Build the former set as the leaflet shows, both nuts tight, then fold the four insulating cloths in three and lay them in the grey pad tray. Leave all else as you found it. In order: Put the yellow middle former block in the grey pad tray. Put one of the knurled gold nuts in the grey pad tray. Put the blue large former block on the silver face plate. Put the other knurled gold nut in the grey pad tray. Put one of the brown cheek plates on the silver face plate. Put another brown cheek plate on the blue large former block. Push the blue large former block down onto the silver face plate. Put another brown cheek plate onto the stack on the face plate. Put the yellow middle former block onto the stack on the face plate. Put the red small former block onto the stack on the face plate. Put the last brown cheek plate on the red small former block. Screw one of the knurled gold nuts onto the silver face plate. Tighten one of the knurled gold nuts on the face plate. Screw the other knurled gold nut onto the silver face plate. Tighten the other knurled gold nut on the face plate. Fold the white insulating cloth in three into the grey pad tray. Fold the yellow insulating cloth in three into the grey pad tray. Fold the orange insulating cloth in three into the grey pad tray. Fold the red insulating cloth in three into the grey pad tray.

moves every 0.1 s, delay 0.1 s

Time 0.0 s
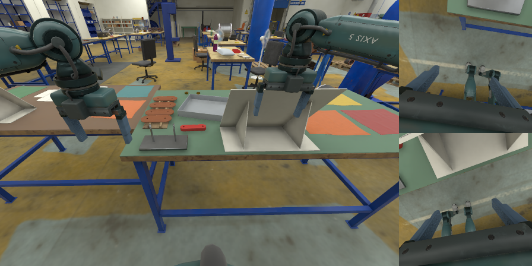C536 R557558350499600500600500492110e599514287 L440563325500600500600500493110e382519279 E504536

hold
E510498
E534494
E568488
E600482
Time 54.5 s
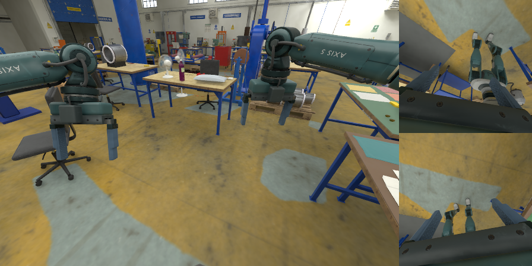C533 R548560353499600500600501499110e594516293 L433563317500590457600500500110e387519281 E500533

B505500498
B510501495
B515501492
B520501490
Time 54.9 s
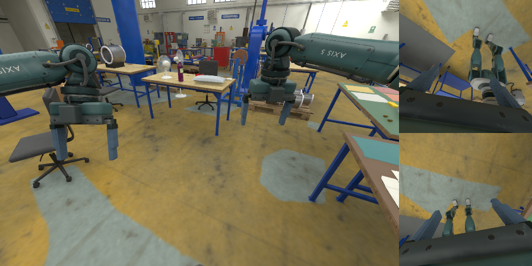C533 R548559353500600500600500500110e594516295 L433563317500590457600500500110e388519282 E500533

B525501488
B530502486
B534502483
B537502482
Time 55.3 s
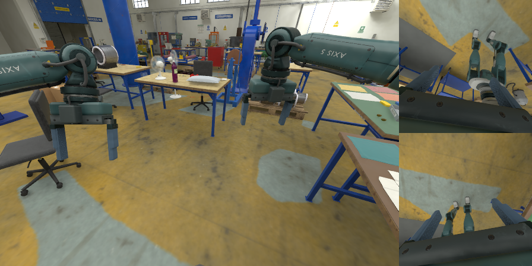C533 R548559353500600500600500500110e594516296 L433563317500591457600500500110e388519284 E500533

B541502480
B546502478
B549502476
B553502474
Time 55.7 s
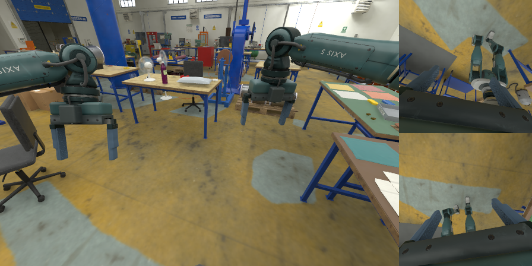C533 R548559353500600500600500499110e594516294 L433563317500590457600500500110e388519281 E500533

B556503472
B559503470
B561502470
B564502469
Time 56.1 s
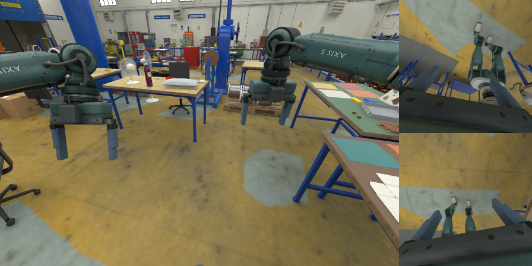C533 R548559353500600500600500499110e594516294 L433563317500590457600500500110e388519281 E500533

B566503468
B568503467
B570502465
B571502465
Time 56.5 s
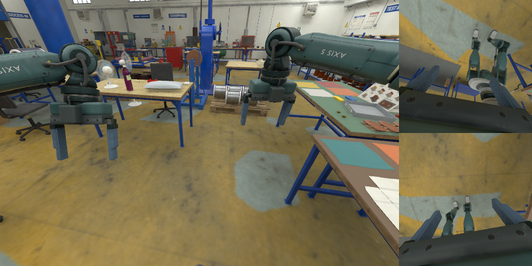C533 R548559353500600500600500499110e594516294 L433563317500590457600500500110e388519281 E500533

B573503464
B573503464
B574503464
B573502465
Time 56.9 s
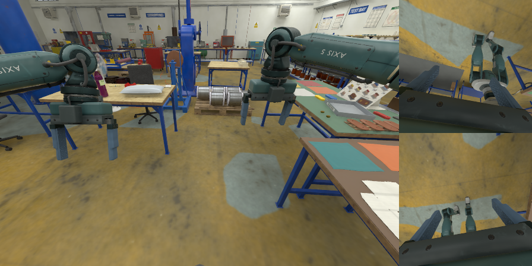C533 R548559353499600500600501499110e595516297 L433563317500590457600500500110e388519287 E500533

B573502464
B573502464
B572503464
B570503465
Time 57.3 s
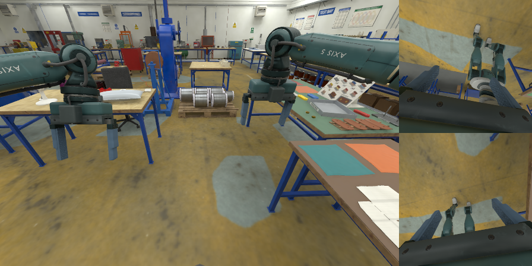C533 R548559353499600500600501499110e594516294 L433563317500590457600500500110e388519281 E500533

B569503466
B568503467
B565502469
B563502469
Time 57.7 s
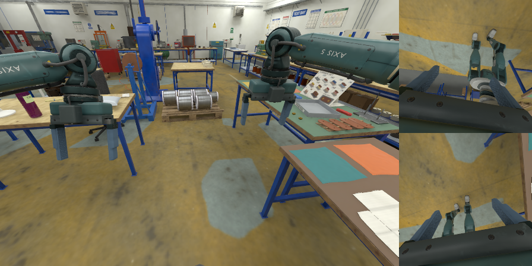C533 R548559353499600500600501499110e595516296 L433563317500590457600500500110e388519286 E500533

B560502471
B556503472
B553503474
B551502475
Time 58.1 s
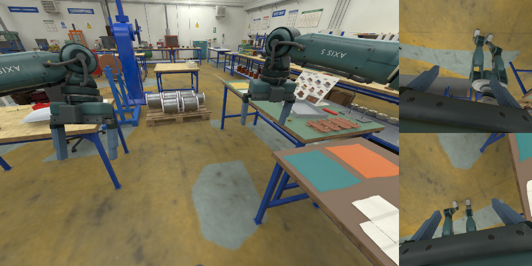C533 R548559353499600500600501499110e594516294 L433563317500590457600500500110e387519281 E500533

B548502477
B543502479
B539502481
B535502483
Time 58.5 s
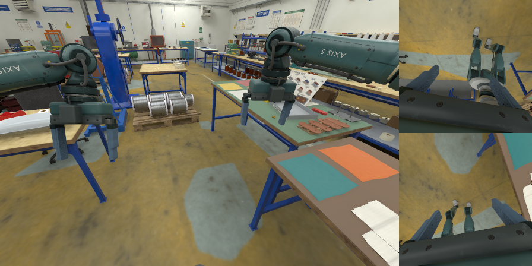C533 R548560353499600500600501499110e594516293 L433563316500590457600500500110e387519280 E500533

B530502485
B525501487
B521501489
B517501492
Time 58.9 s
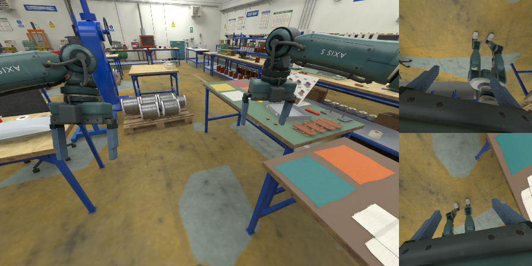C533 R548560353500600500600500499110e594516293 L433564317500590457600500500110e388519281 E500533

B512501494
B507501496
hold
B503501499
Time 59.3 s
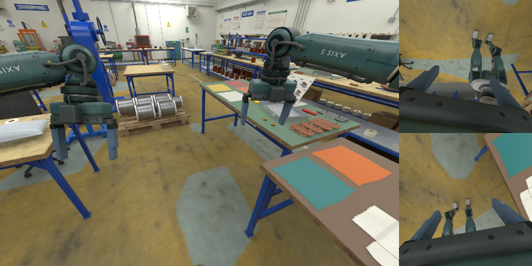C533 R548560353500600500600500499110e594516294 L433564317500590457600500500110e388519281 E500533

B506504497
B510507493
B515510490
B519512488
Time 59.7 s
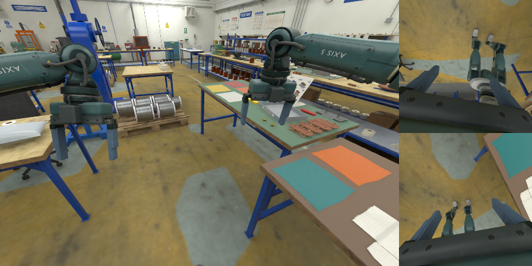C533 R548559353499600500600501499110e594516294 L433563317500590457600500500110e387519281 E500533

B523515486
B527517484
B531520482
B533522479
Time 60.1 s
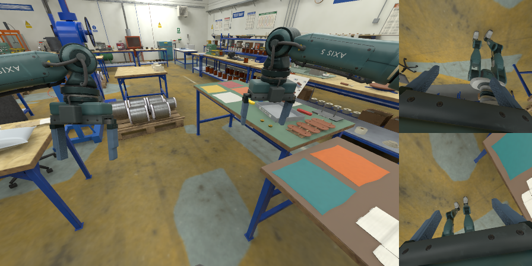C533 R548559353499600500600501499110e594516294 L433563317500590457600500500110e387519281 E500533

B537524477
B540525475
B543527473
B546529471
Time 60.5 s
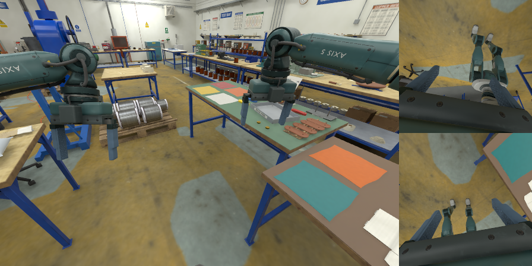C533 R548559353499600500600501499110e593516295 L433563317500590457600500500110e387519285 E500533

B548531470
B551532469
B553533468
B555534466
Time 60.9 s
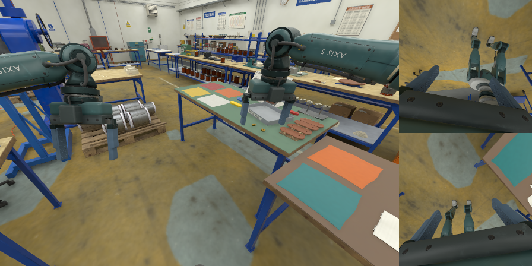C533 R548559353499600500600501499110e594516294 L433563317500590457600500500110e388519281 E500533

B557535465
B558536464
B558537464
B558537464
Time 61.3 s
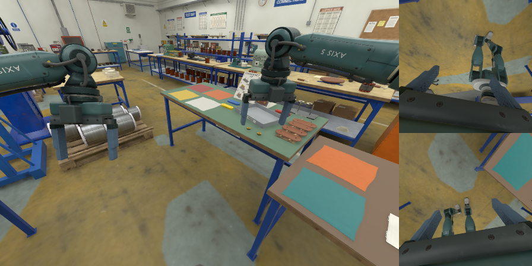C533 R548559353499600500600501499110e594516294 L433563317500590457600500500110e388519281 E500533

B558536464
B559537463
B559537463
B559537464
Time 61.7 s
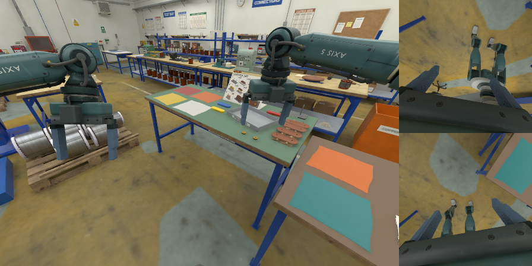C533 R548559353499600500600501499110e594516294 L433563317500590457600500500110e387519281 E500533

B558536465
B557535465
B555534466
B554534467
